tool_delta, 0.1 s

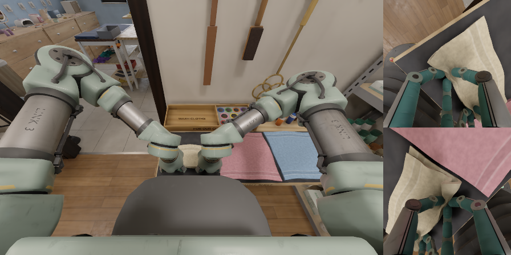R 65 523 235, 0 98 17, 0 17 -98, 8, tips 0 -14 144, 9 7 142, -8 6 142. L -73 522 235, 0 98 17, 0 -17 98, 14, tips 0 18 144, 11 -7 143, -12 -7 143. Base. Head 0 49. Camera 540, 0 75 66, 100 0 0

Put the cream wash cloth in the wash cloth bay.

R500496501503501500501t500499501i502500502m497501502 L500504501497500500493t500498500i499501501m501501501 B500500500
